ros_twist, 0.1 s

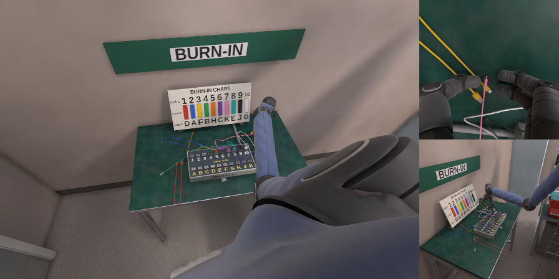R 609 -791 5, 1 0 -100, -94 35 -1, 30, tips 0 -27 159, 15 26 160, -15 26 160. Base. Head -35 50. Camera 118 -53 952, 52 -36 -77, -57 -82 0

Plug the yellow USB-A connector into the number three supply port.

twist: {linear: {x: -0.027, y: 0.013, z: 0.001}, angular: {x: 0.03, y: 0.04, z: 0.04}}
gripper: {position: 0.031}
thumb: {thumb_x: 0.000, thumb_y: 0.000, thumb_z: 0.000}
index: {index_x: 0.000, index_y: 0.000, index_z: 0.000}
middle: {middle_x: 0.000, middle_y: 0.000, middle_z: 0.000}
cmd_vel: {linear: {x: 0.000, y: 0.000}, angular: {z: 0.00}}
head: {pan: 0.00, tilt: 0.00}
